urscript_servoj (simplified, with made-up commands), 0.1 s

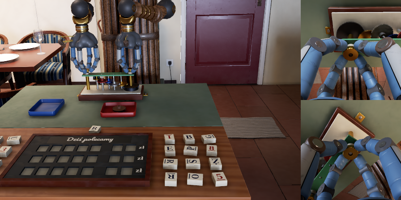R joints -13 -7 6 110 1 -103 -161, 482 -197 903, 0 0 -100, -98 21 0, 26, tips 0 -23 180, 23 0 180, 0 22 180, -23 0 180. L joints -17 2 -12 101 0 -102 160, 496 15 900, 0 0 -100, 66 -75 0, 25, tips 0 22 180, 23 0 179, 0 -23 180, -22 0 180. Torso joints 601. Base. Camera 2003 87 1337, -93 1 -37, 3 100 -3
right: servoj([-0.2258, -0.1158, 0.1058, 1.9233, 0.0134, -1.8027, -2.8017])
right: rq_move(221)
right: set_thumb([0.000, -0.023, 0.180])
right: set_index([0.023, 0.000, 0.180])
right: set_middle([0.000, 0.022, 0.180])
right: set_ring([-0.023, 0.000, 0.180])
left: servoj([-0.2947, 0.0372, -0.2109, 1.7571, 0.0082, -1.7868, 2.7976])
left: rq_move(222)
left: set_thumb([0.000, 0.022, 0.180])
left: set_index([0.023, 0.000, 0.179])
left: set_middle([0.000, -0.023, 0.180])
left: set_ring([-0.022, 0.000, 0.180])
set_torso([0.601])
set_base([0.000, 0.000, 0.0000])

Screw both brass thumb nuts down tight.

right: servoj([-0.2160, -0.1143, 0.0976, 1.9201, 0.0128, -1.8025, -2.6737])
right: rq_move(242)
right: set_thumb([0.000, -0.016, 0.176])
right: set_index([0.013, 0.000, 0.174])
right: set_middle([0.000, 0.011, 0.174])
right: set_ring([-0.012, 0.000, 0.174])
left: servoj([-0.2907, 0.0384, -0.2127, 1.7553, 0.0093, -1.7882, 2.6745])
left: rq_move(242)
left: set_thumb([0.000, 0.018, 0.177])
left: set_index([0.017, 0.000, 0.176])
left: set_middle([0.000, -0.016, 0.176])
left: set_ring([-0.016, 0.000, 0.176])
set_base([0.000, 0.000, 0.0003])
